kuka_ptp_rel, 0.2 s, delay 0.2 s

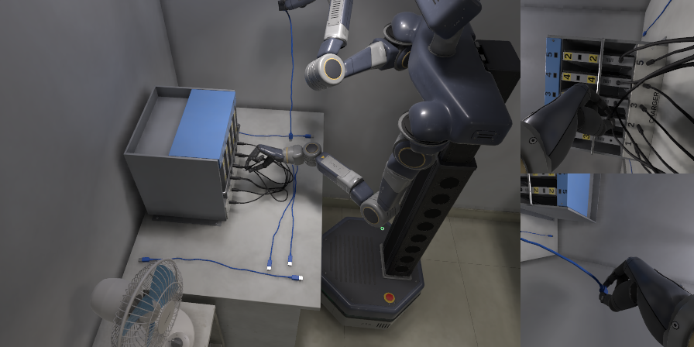R joints -34 98 46 117 -59 -97 -122, 461 -359 553, 43 -68 -59, 85 52 2, 2, tips 15 34 124, 16 59 126, 7 44 66, -10 42 60, -21 41 54. L joints -25 10 -20 77 -76 -45 38, 553 9 129, 71 45 -54, -69 58 -43, 0, tips 15 -37 124, 16 -58 125, 7 -45 63, -10 -43 56, -22 -42 51. Torso joints 631. Base. Camera 391 948 1234, 8 -63 -77, -99 -11 -2

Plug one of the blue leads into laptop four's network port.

R: PTP_REL {A1 2.21, A2 -0.40, A3 2.38, A4 -1.13, A5 0.44, A6 0.71, A7 0.93}
R: GRIP(0.0)
L: GRIP(0.0)
